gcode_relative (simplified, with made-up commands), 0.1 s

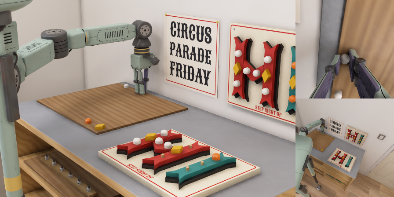R 883 -150 29, 0 0 -100, -96 29 0, 19. Base. Camera -750 -963 556, 86 42 -30, 43 -90 -1

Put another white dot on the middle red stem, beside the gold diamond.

G91 G1 X0.0 Y0.1 Z4.7 A0.0 B0.0 C0.0 S9.9
